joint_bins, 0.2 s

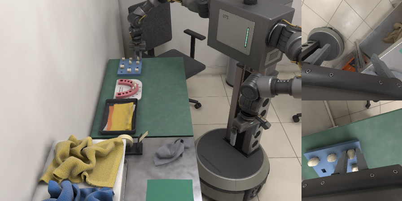R joints 70 91 -108 86 -52 3 34, 270 -690 40, 0 1 -100, -79 61 1, 22. L joints 100 52 -119 132 -70 -9 -111, 379 328 148, 0 -1 -100, 99 -14 0, 108. Torso joints 760. Base. Camera 1190 850 1096, -42 -65 -63, -82 58 -5

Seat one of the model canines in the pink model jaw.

128 128 128 128 128 128 128 1 128 128 128 128 128 128 128 250 128 128 128 128
